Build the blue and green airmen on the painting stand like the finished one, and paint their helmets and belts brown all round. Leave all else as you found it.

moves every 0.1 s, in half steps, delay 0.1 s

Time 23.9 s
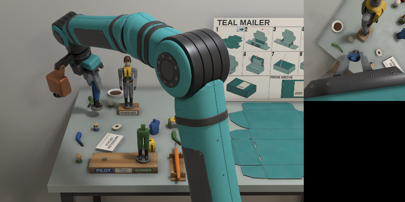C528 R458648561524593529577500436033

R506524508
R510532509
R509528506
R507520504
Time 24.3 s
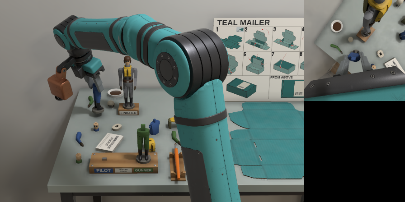C528 R459653563524593529577500436033

R503514505
R503508503
hold
hold
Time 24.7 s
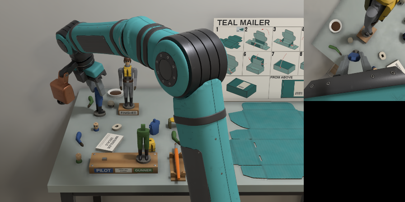C528 R460656564524593529577500436033

hold
hold
R501498498500500500516
hold
hold
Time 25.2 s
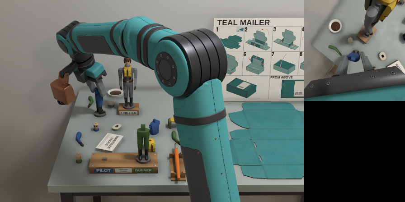C528 R460656564524593529577500436049

hold
R497486495
R493468488
R488448482
R485436479
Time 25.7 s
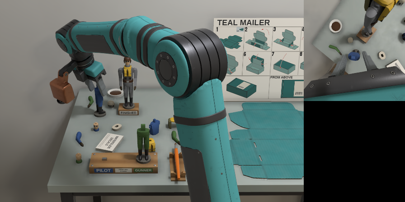C528 R459653563524593529577500436049

R484432481494506507500
R488434484485516519500
R498448493475530532477
R511474507469540539500
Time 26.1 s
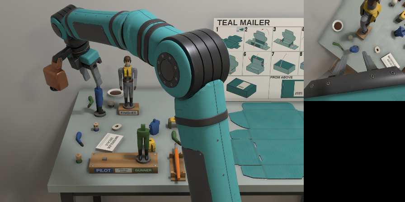C528 R456641560519596522572502431048

R516496517470542535500
R519508522475536524500
R514506516484524514500
hold
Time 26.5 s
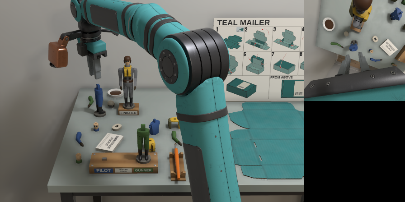C528 R459640563502600501553500415026

hold
hold
hold
hold
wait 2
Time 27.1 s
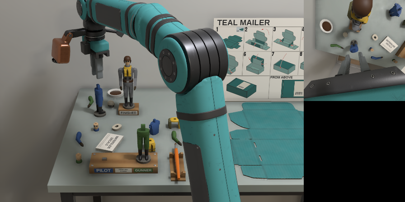C528 R459640564500600499551499414026

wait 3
R501516498502502501500
R501534498
R501546498
R499544498
R501536498
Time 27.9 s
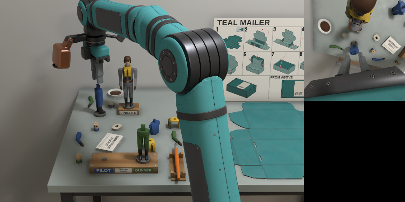C528 R459647564500600500550500413026

R501524498
R501512498
hold
hold
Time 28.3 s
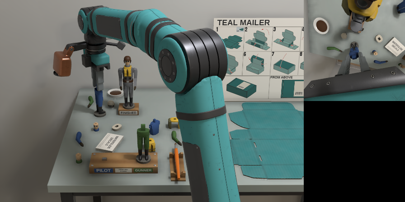C528 R459652564500600500550500413026

R501496498500500500474
hold
hold
hold
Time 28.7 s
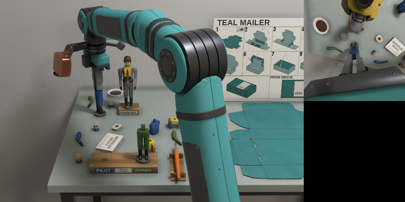C528 R459652564500600500550500413011

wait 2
R501468488500510500500
R503440474500524500500
R509430438502548501500
R513444406500568500500
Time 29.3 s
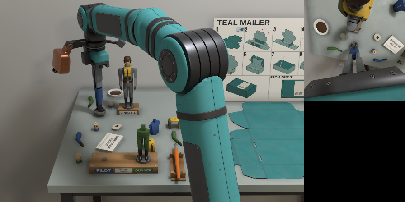C528 R460645561500600500541500409011

R516462388500582500500
R515476390500586500500
R516488396500586500500
R515490400499586502500
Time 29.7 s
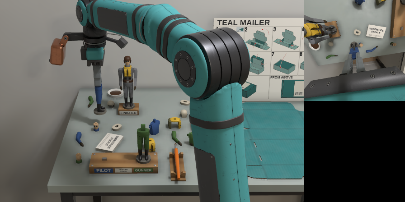C528 R463639542500600500490500401011

R514492402499586502500
R516494405500586500500
R516498403500586500500
R515498400500586500500
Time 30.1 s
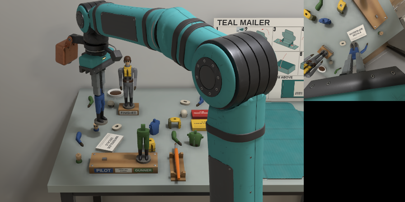C528 R465638524500600500438500421011

R516498396500586500500
R514500394500586500500
R517502393498582499500
R516504396498572499500
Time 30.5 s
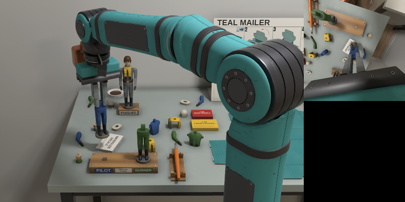C528 R468639504500600501406500466011

R513502414500554500500
R509502438500536500500
R505500466
hold
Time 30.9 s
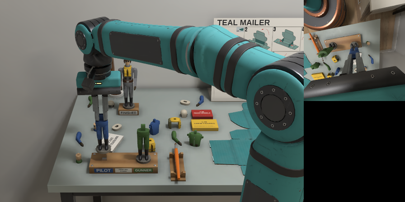C528 R470640490500600501400500499011

R503498497500502500500
R502496499
hold
hold
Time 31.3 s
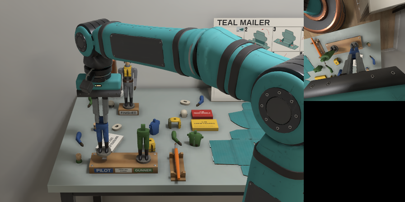C528 R471640489500600500400500500011

hold
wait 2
R502510499499500502500
R502522499
R502526499
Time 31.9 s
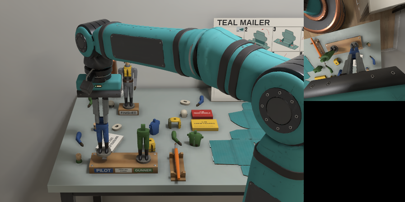C528 R471642489499600500400499500011

R502522499
R502520499
R500520500
R500522500
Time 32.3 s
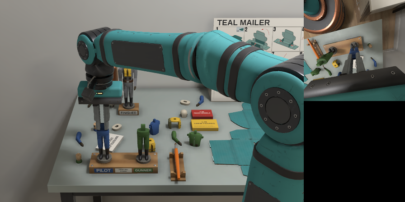C528 R471646489499600500400499500011

R501526498
R500526500
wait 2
R500516500
R500504500
R502498501
R502494501
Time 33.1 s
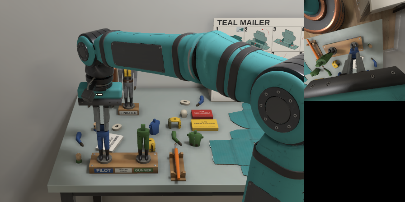C528 R471646489499600500400499500011

hold
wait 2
R500494500500500500512
hold
hold
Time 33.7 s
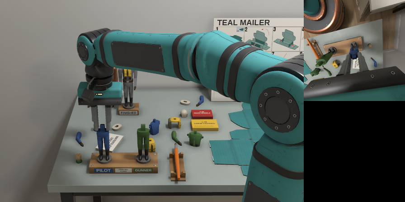C528 R471646489500600500400500500023

hold
R502484501
R503464505
R506466533505508497500
R509498573512520495500
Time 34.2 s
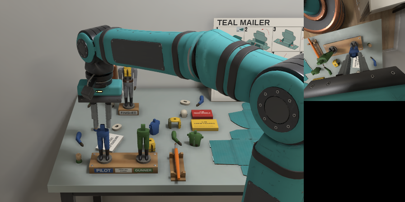C528 R471642490499600500400499501023

R509536610522530489517
R513558628531538486500
R515564628542540484500
R515566628550542485500
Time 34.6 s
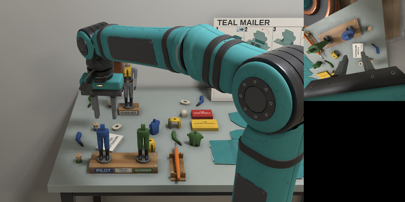C528 R473648510508599514402505521040

R514564622551538487500
R511560611547532488500
R511548590538522492500
R507536564526514495500
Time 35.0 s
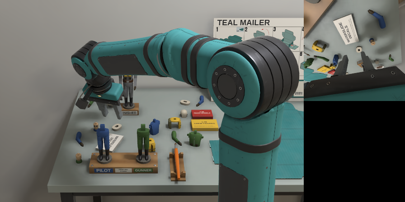C528 R475660532522590539410503544040

R504522538517508498500
R502508517509504498500
hold
hold
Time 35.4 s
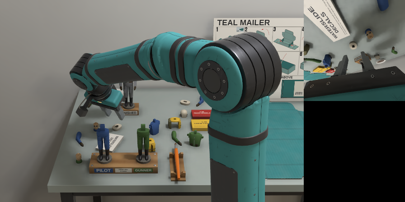C528 R475664539526585546413500549040

hold
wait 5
R504516501500504500500
R505534504500506500500
R506546508500506500500
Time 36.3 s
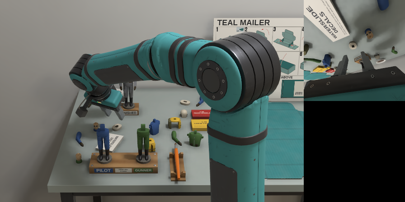C528 R476666540526585546413500550040

R506542508
R507534506
R505524504
hold
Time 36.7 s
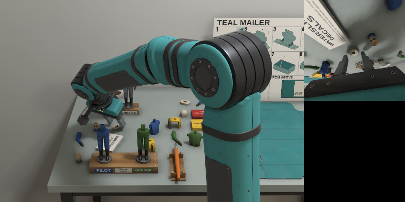C528 R477674541527585545414500552040

R501502498
R501498498
R501498498500500500460
hold
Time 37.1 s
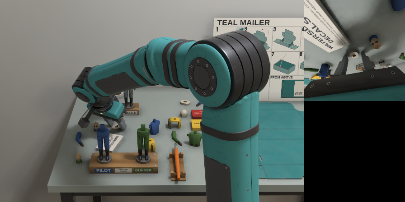C528 R477675541527585545414500552038

hold
hold
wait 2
R505472491496492499506
R508446479488480497500
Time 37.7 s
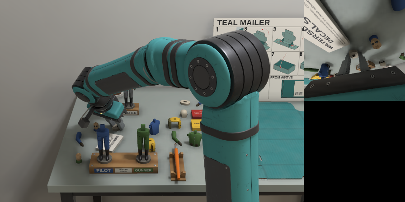C528 R477674541527585545414501551024

R518428457478460496500
R523432440470444496500
R527440433467432499500
R524448434468426502500
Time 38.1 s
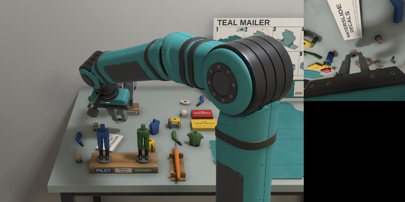C528 R481662532516592537402509520025

R524452436472424505500
R521454437475422508500
R521454439480422511500
R520456441484420512500
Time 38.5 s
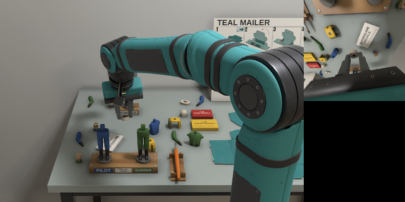C528 R485654520497597524405504469025

R520456441489420516500
R521456439495420519500
R521456439500422523500
R521454437504422524500
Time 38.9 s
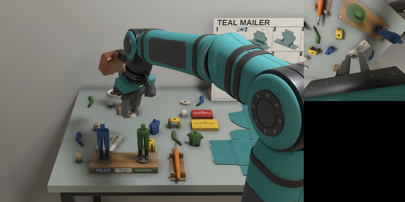C528 R488646509476596513433493426025

R522452435508424525500
R525450432514426526500
R527450433518432526500
R526452435518440524500
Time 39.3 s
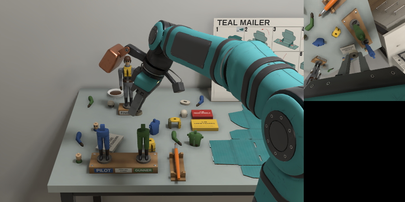C528 R493637497456590504476493403025

R523460446516454519500
R517470459511468513500
R510484478507484506500
R505494491
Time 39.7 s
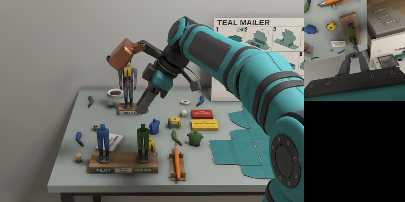C528 R496631489447585500500500400025

hold
hold
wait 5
R502516499
R503536497
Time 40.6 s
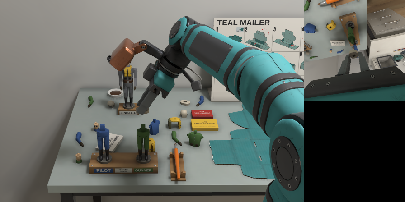C528 R496631489447585500500500400025

R503546497
R503544497
R502536499
R501530498
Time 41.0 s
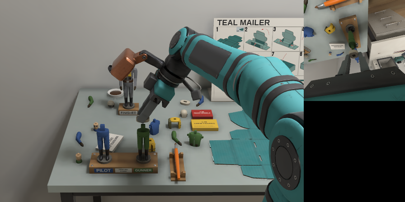C528 R496639489447585500500500400025

R501526498
R501524498
R501516498
hold
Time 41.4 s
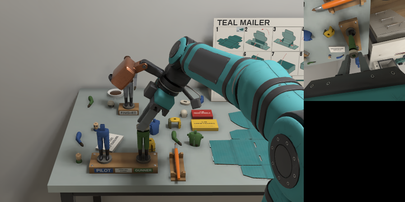C528 R496645489447585500500500400025

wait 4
R501500498
hold
hold
R501500498500500500512
hold
hold
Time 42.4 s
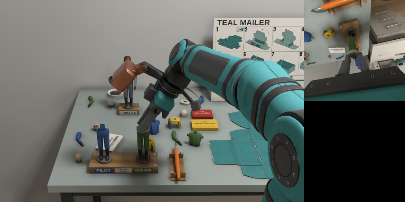C528 R496645489447585500500500400037

hold
R510488503
R523470508
R539464533497502495500
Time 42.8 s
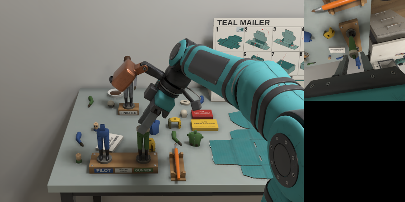C528 R498644489447585500500500400037

R549476571495506486500
R552496607495510480503
R553508624494512478500
R552512628494514476500
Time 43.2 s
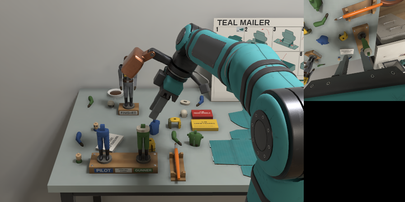C528 R507641506456590500494497400040

R552516628495514474500
R552520628495516472500
R550522628495516472500
R550524628497518472500
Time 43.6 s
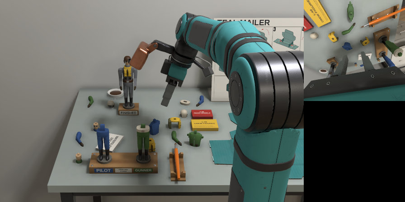C528 R516645531472596499484495401040

R548526627497518474500
R548528627499518475500
R546530627498516477500
R544534626499516479500
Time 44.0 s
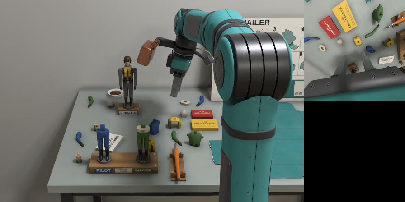C528 R526651555487599499472496404040

R543538624501516482500
R539544616502514484500
R534548603501512488500
R527548578500510492500
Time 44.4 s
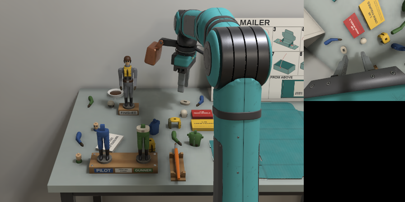C528 R533659577497600499463498407040

R516544548502506494500
R508530523
hold
hold
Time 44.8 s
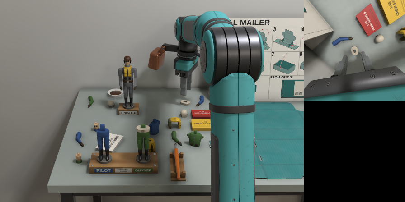C528 R535666584500600499461499408040

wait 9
R499496498
hold
hold
hold
R497514495500502500500
R496532493
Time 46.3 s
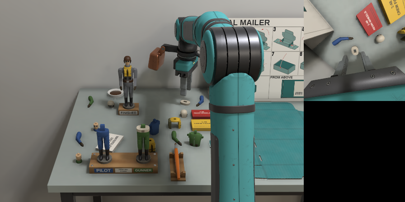C528 R535666584500600500460500408040

R498544493
R499542496
R501534498
R499524498
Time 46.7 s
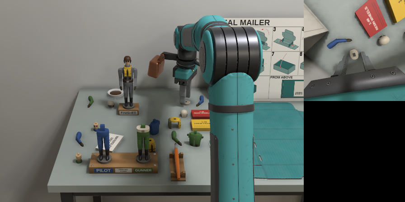C528 R535674583500600500460500408040

hold
hold
R501498498
R501498498502500501460
hold
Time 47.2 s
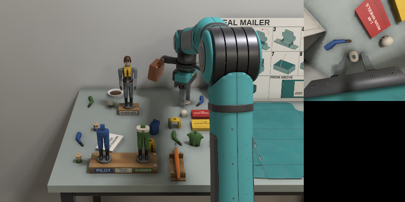C528 R535676583500600500460500408040

hold
hold
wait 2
R493472486500508500506
R481448470500518500500
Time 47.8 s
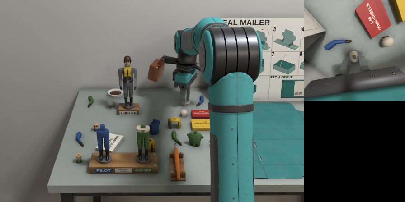C528 R535676583500600500460500408024

R460432440500538500500
R443436414500558500500
R432442399500572500500
R429448396500580500500
